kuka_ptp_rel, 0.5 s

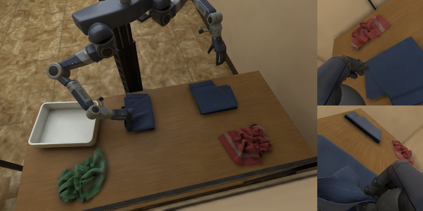R joints 107 71 -117 96 127 -53 -94, 331 -314 83, 14 24 -96, 48 83 28, 2, tips 17 35 124, 22 53 127, 2 52 126, -13 47 122, -27 49 109. L joints 89 98 -91 107 99 -50 -3, 449 345 263, 0 0 -100, -94 34 0, 96, tips 15 12 123, 21 -106 124, 4 -106 125, -13 -107 122, -28 -104 102. Torso joints 630. Base. Camera 844 -479 1079, -39 33 -86, 66 75 -1

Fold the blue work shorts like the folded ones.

R: PTP_REL {A1 -0.23, A2 -5.40, A3 -3.01, A4 -7.52, A5 -0.66, A6 -0.48, A7 -6.84}
R: GRIP(0.0)
L: PTP_REL {A1 0.01, A2 0.12, A3 0.19, A4 -0.04, A5 0.19, A6 -0.15, A7 -0.03}
L: GRIP(95.7)
SET_torso({t1 -1.3})
